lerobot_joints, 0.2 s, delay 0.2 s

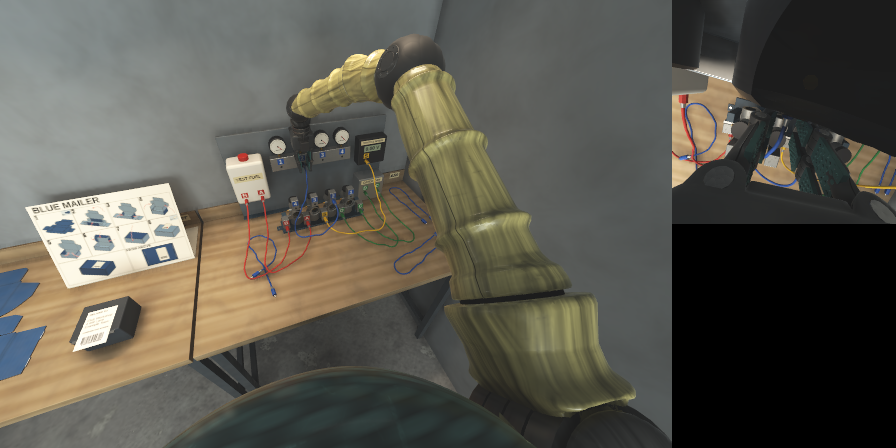R joints 117 9 27 58 -33 -60 19, 1000 -152 257, 10 0 -99, 3 -100 0, 26. Torso joints 757. Base. Head -17 44. Camera 129 -24 760, 69 -21 -69, -29 -96 0
{"j1.pos": 117.0, "j2.pos": 8.6, "j3.pos": 26.6, "j4.pos": 58.4, "j5.pos": -32.7, "j6.pos": -59.6, "j7.pos": 18.5, "grip.pos": 23, "t1.pos": 757.1, "forward.pos": 0.0, "left.pos": 0.0, "turn_left.pos": 0.0, "pan.pos": -16.9, "tilt.pos": 43.9}

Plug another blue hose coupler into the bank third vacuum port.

{"j1.pos": 122.4, "j2.pos": 10.2, "j3.pos": 26.9, "j4.pos": 64.5, "j5.pos": -33.3, "j6.pos": -59.9, "j7.pos": 20.9, "grip.pos": 48, "t1.pos": 757.2, "forward.pos": 0.0, "left.pos": 0.0, "turn_left.pos": 0.0, "pan.pos": -16.8, "tilt.pos": 43.9}
